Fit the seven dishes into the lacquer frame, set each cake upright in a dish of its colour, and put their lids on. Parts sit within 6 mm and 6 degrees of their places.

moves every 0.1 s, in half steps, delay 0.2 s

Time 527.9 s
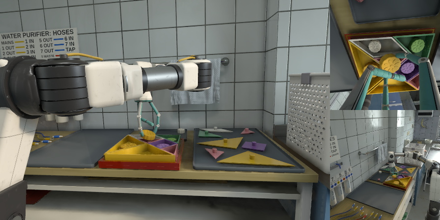C508 R473559478500599484564487424080t500553655i536523699m464524700e524495417

R508498397474590484500
R506498404476584482500
R505500414477574481500
R504506432481556485500
R503512453486538489500
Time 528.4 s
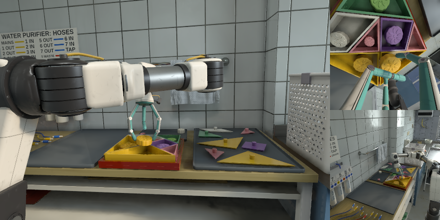C508 R474559456496595468505468405080t500553655i536523699m464524700e530496408

R501512473493522493500
R498506487496510496500
hold
hold
hold
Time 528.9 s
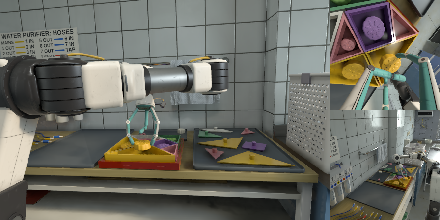C508 R475561450495593463487463408080t500553655i536523699m464524700e531497405

R499504499
R499512499
R499524499
R499532499
R497536497
R497534497
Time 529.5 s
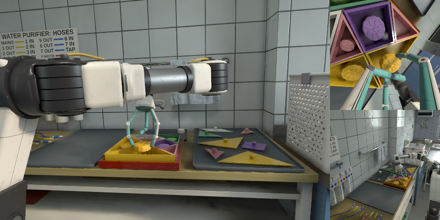C508 R475564450495593463487462408080t500553655i536523699m464524700e531499405

R497530497
R499522499
R497514500
hold
hold
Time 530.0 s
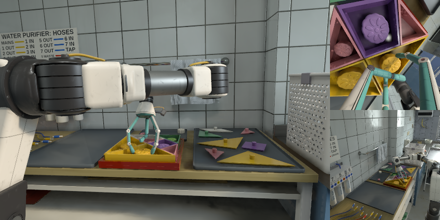C508 R475571450495593463487462408080t500553655i536523699m464524700e531501405

hold
hold
Ri509505500m492505500
Rm491505500
Ri509505500m491505500
Ri505502500m496501500
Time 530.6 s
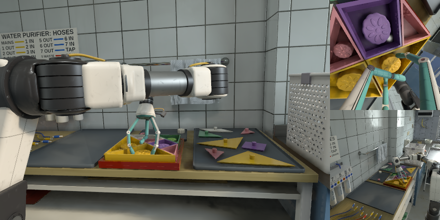C508 R475572450495593463487462408086t500553655i540525699m461526700e531501405

Ri502500500m500498500
Ri500499500
Rm501498500
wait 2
R497488497
R497476497
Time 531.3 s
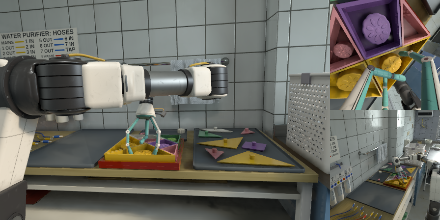C508 R475572450495593463487462408093t500553655i546527699m455526700e531501405

R499454499
R500436500501504499500e503474494
R507428510507520493500
R519432521511540486500
R530452532514562480500
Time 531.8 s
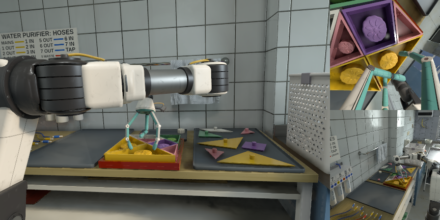C508 R475563450494593464484464408093t500553655i546527699m455526700e531497404

R536470540516576477500
R539486546516586477500
R541492547518588478500
R542496551518590481500
R541498556521590484500
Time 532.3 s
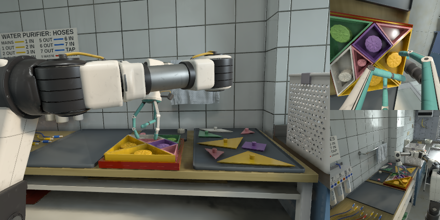C508 R483557460494597478434479428093t500553655i546527699m455526700e533494400

R542498563521592487500e507494484
R543496568520592491500e504492490
R546496577520592494500
R546496582520592497500
R547498589520592500500
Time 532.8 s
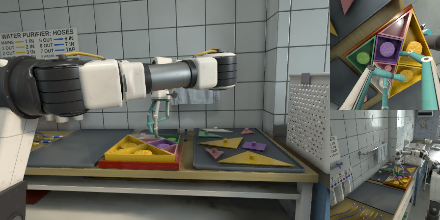C508 R493557474494600495402493483093t500553655i546527699m455526700e534493397

R546496597518592504500
R546498605520592508500
R548498612520590511500
R548498618519588512500
R547498619519586515500e474500547
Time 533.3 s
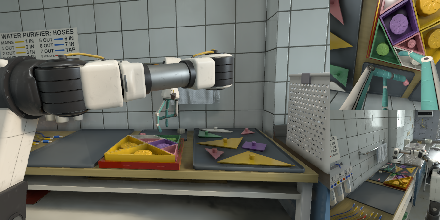C508 R503557497493599513413488547093t500553655i546527699m455526700e532494402

R545498621517582517500
R545498621519580518500
R545502621519578521500
R542508621517574522500
R535522608515558519500
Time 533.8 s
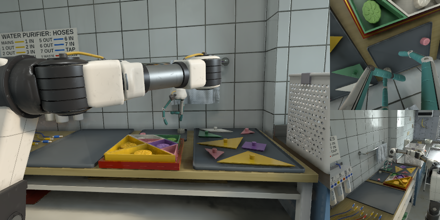C508 R514557524494596529457472586093t500553655i546527699m455526700e526494414

R523534591510540512500
R514538566
R507532545504510501500
R501520523
R497508509
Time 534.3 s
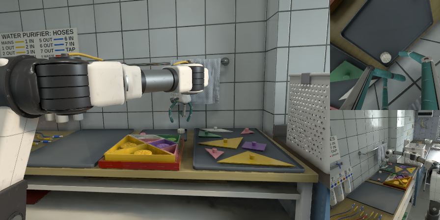C508 R520564543494593536486464592093t500553655i546527699m455526700e516499427

hold
hold
R497498497
hold
hold
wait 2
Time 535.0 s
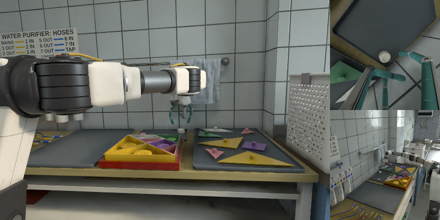C508 R521565544494593537486463592093t500553655i546527699m456526700e515499428

hold
R496494496
hold
hold
R497496497
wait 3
R497506497
R497516497
R497532497
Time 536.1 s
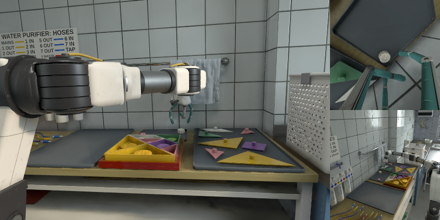C508 R520565544494593537486463592093t500553655i546527699m456526700e515499428

R497542497500498500500
R496540496
R496532496
R497518497
R497506497
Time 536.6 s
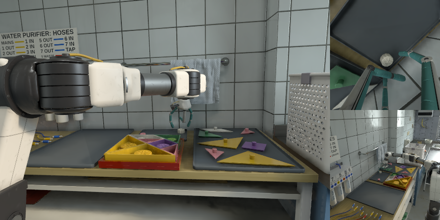C508 R520573544494593537486463592093t500553655i546527699m456526700e514503428

hold
hold
hold
Ri493495500m507495500
hold
Ri493496500m507496500
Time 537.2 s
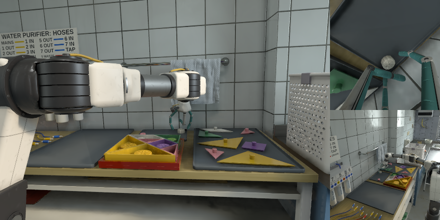C508 R520575544494593537486463592092t500553655i546527699m456526700e514504428

Ri494497500m506497500
Ri494497500m506497500
Ri495497500m506497500
Ri495497500m505497500
Ri495497500m505497500
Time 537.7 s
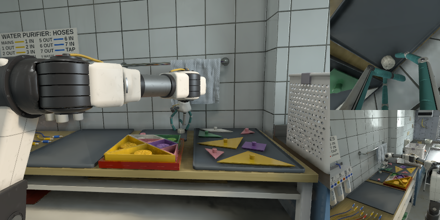C508 R520575544494593537486463592075t500553655i535520699m467519700e514504428

Ri495497500m505497500
Ri495497500m505497500
Ri495497500m504497500
Ri495497500m503498500
Ri495497500m505497499
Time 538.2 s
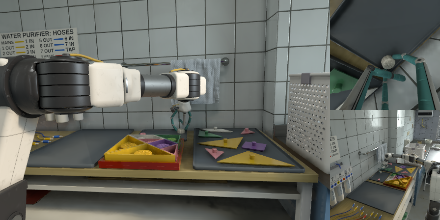C508 R520574544494593537486463592064t500553655i528516700m474515700e514504428

Ri494497500m507497499
R497492494i493497499m508498499
R497484492i491498498m508499498
R497468483i491499498m508500498
R495444473i491500498m508502498
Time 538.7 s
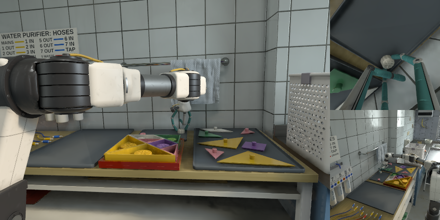C508 R520574544494593537486463592060t500553655i526513700m476513700e515504427

R492428459500496497500
R483422442497484494500
R471432426491466492500
R458450408487446488500
R450470396484428485500
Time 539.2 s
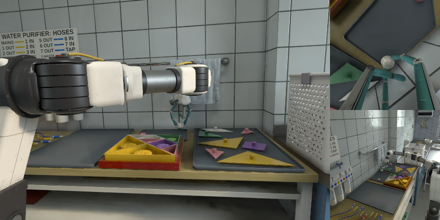C508 R518561535494593535477464591060t500553655i525514700m477515700e522497420

R442482392484418485500
R441492397481412488500
R441494402481410491500e512496481
R441496411483408495500e507496490
R442496419486408497500
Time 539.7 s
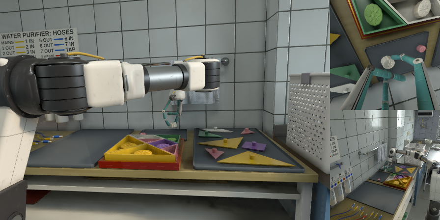C508 R506558513488598519428478566060t500553655i524514700m477515700e527495411

R445498431486408500500
R446498440487408505500
R447498455489406509500
R448498467489408512500
R449498481492408514500
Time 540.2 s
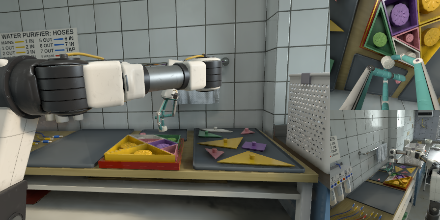C508 R494558498481598499402481508060t500553655i524514700m477516700e527495412

R450498491493410519500
R453498497493414521500
R458500498495422523500
R463504498496434518500
R472510498499452516500
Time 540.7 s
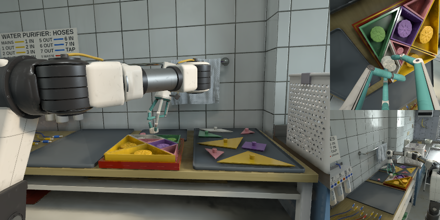C508 R484558495475595479420468450060t500553655i524514700m477516700e520497422

R482512496499468510500
hold
R496504499
hold
hold
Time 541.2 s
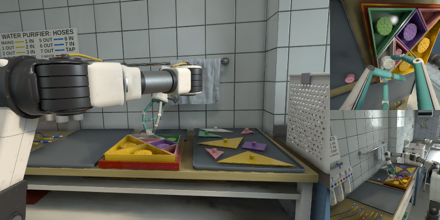C508 R481560494474592472436462433060t500553655i524514700m477516700e516499426

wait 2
R497496497
R497500497
R498506496
R500516494
R501526496
R500532497503500500500
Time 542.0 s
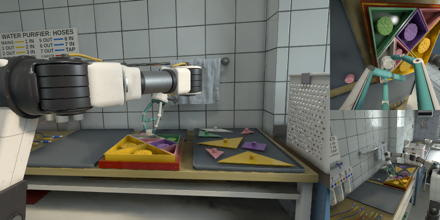C508 R481561494474593472436462433060t500553655i524514700m477516700e516500426

R499536499
R497532497
R497526497
R497518497
R497510497
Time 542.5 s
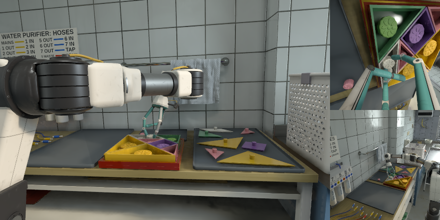C508 R481568494474593473436463433060t500553655i524514700m477516700e517503425

hold
hold
hold
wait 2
Ri504502500m495503500
Ri505503500
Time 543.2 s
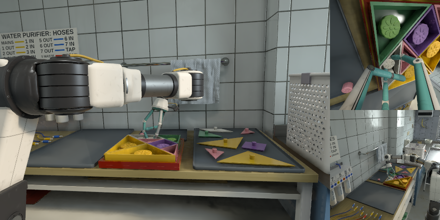C508 R481570494474593473436463433060t500553655i524514700m477516700e517504425

Ri505503500m495503500
Ri501500500m497501500
Ri499499500m499499500
Ri498499500
hold
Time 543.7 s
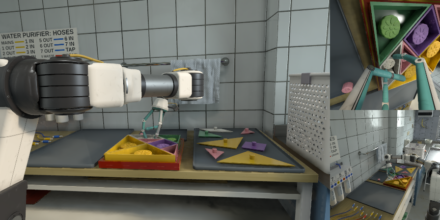C508 R481570494474593473436463433067t500553655i528516700m471518700e517504425

Rm500499500
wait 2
R497488497
R497476497e497486506
R499454499
R496436502501496501500
R488432516513480504500
R477440536524460507500
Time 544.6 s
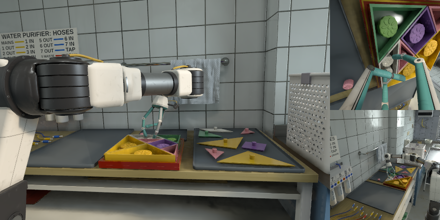C508 R481564494474593474436463432066t500553655i527516700m471517700e517500425

R466458556537440508500
R459476566543428508500
R458490570547422506500
R456494572547420503500
R456496572547420500500
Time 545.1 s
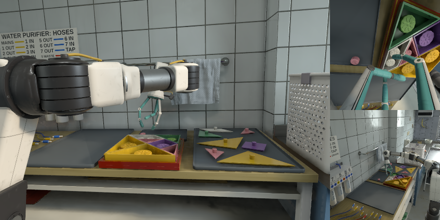C508 R475557506477596487472480406066t500553655i527516700m471517700e513497429

R456496572545420496500
R456498572545418493500
R458498570545420490500
R460506565541426489500
R466514556534436488500
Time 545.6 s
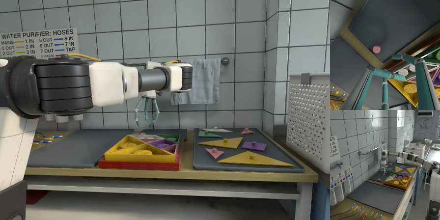C508 R467557524482598507530512405066t500553655i527516700m471517700e508496434

R475524540525452488500
R484528526517470491500
R490522510510484496500
R494512503
hold
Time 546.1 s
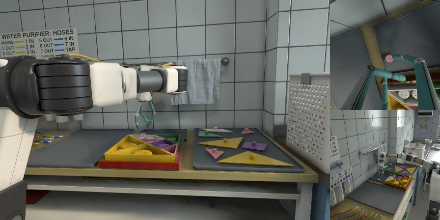C508 R463562533485597518560523424066t500553655i527516700m471517700e505499436

hold
hold
R497506497
R497516497
R499534499
R499544499
